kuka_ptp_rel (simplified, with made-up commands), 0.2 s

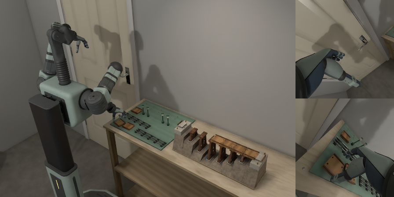R joints 107 -16 44 121 70 29 63, 383 -50 902, 0 0 -100, 96 -27 0, 72, tips 13 -3 105, 20 81 106, 5 82 105, -8 34 55. L joints 161 -14 -54 100 -58 -28 6, 482 328 1309, 0 0 -100, -100 0 0, 81, tips 13 10 103, 18 -89 104, 3 -89 105, -11 -90 102. Torso joints 824. Base. Camera -821 -1270 2092, 67 53 -52, 59 -80 -6

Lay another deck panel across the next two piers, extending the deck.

R: PTP_REL {A1 -0.99, A2 -0.22, A3 -0.82, A4 -1.00, A5 -0.38, A6 0.52, A7 -0.31}
R: GRIP(72.4)
L: PTP_REL {A1 0.04, A2 0.00, A3 -0.04, A4 0.06, A5 -0.02, A6 0.01, A7 -0.05}
